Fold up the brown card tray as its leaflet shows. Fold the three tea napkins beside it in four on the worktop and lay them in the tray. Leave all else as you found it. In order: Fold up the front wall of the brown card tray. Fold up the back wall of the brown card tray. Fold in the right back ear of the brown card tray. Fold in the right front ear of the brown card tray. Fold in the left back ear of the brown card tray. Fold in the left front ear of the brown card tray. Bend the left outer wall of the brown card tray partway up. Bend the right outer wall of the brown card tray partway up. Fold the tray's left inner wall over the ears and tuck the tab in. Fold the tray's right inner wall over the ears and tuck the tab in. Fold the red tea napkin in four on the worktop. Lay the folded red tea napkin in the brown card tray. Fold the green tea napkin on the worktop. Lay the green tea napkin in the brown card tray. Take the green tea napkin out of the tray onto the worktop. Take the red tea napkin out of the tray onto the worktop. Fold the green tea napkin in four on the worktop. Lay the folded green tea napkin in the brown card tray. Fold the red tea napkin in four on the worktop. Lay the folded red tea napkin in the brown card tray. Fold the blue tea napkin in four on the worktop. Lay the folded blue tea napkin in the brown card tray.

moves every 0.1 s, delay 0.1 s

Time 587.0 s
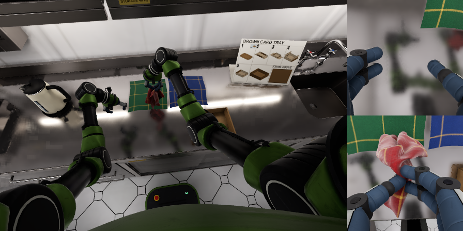C561 R472674390499599510599500516000t500493644i512503646m488504645e527634309 L414702372498599514599499515058t500538645i512463647m488463646e428645280

R500515495
R500516494
R501516494
R501517492
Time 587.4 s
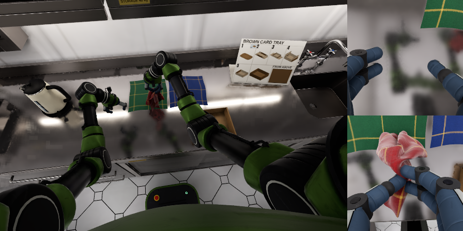C561 R472678389499600509599500516000t500493644i512503646m488504645e527635308 L414702372498599514599499515058t500538645i512463647m488463646e428645280

R501517491
R501519489499500500500
R501520488
R501521486
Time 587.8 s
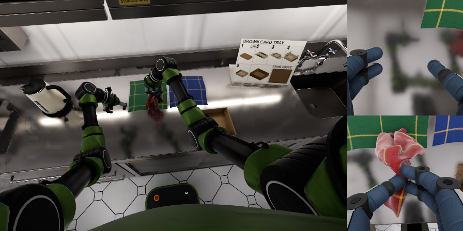C562 R478687383499600509599500516000t500493644i512503646m488504645e534640303 L420705369499599514599499515058t500538645i512463647m488463646e434648277

R500522483
R501523479499500500500
R501523475
R502524471
